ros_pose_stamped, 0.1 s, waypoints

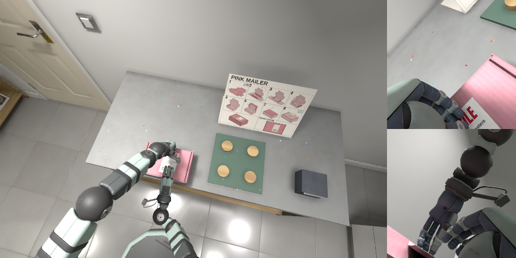R 573 148 901, 76 41 -50, 54 1 84, 25, tips 12 18 104, 18 55 105, 3 57 105, -11 56 102. L 658 164 889, -22 -17 -96, -93 -25 26, 4, tips 13 -31 105, 17 -48 105, 3 -47 105, -10 -49 102. Base. Camera 480 -51 1819, 34 18 -92, 47 -88 0
right_pose: {position: {x: 0.5733, y: 0.1477, z: 0.9013}, orientation: {x: 0.535, y: 0.682, z: 0.457, w: 0.201}}
right_gripper: {position: 0.0247}
right_thumb: {thumb_x: 0.0118, thumb_y: 0.0185, thumb_z: 0.1042}
right_index: {index_x: 0.0175, index_y: 0.0550, index_z: 0.1055}
right_middle: {middle_x: 0.0034, middle_y: 0.0565, middle_z: 0.1054}
right_ring: {ring_x: -0.0108, ring_y: 0.0559, ring_z: 0.1020}
left_pose: {position: {x: 0.6584, y: 0.1640, z: 0.8892}, orientation: {x: 0.790, y: -0.597, z: -0.037, w: 0.136}}
left_gripper: {position: 0.0043}
left_thumb: {thumb_x: 0.0130, thumb_y: -0.0308, thumb_z: 0.1046}
left_index: {index_x: 0.0175, index_y: -0.0480, index_z: 0.1053}
left_middle: {middle_x: 0.0032, middle_y: -0.0474, middle_z: 0.1049}
left_ring: {ring_x: -0.0104, ring_y: -0.0492, ring_z: 0.1022}
base: {forward: 0.0000, left: 0.0000, turn_left: 0.000}

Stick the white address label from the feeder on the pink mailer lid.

right_pose: {position: {x: 0.5729, y: 0.1478, z: 0.9006}, orientation: {x: 0.535, y: 0.682, z: 0.457, w: 0.200}}
right_gripper: {position: 0.0249}
right_thumb: {thumb_x: 0.0127, thumb_y: 0.0173, thumb_z: 0.1041}
right_index: {index_x: 0.0175, index_y: 0.0550, index_z: 0.1053}
right_middle: {middle_x: 0.0034, middle_y: 0.0551, middle_z: 0.1053}
right_ring: {ring_x: -0.0107, ring_y: 0.0562, ring_z: 0.1020}
left_pose: {position: {x: 0.6562, y: 0.1646, z: 0.8838}, orientation: {x: 0.789, y: -0.597, z: -0.038, w: 0.140}}
left_gripper: {position: 0.0113}
left_thumb: {thumb_x: 0.0130, thumb_y: -0.0309, thumb_z: 0.1046}
left_index: {index_x: 0.0179, index_y: -0.0559, index_z: 0.1072}
left_middle: {middle_x: 0.0025, middle_y: -0.0562, middle_z: 0.1079}
left_ring: {ring_x: -0.0104, ring_y: -0.0494, ring_z: 0.1025}
base: {forward: -0.0005, left: 0.0003, turn_left: 0.000}
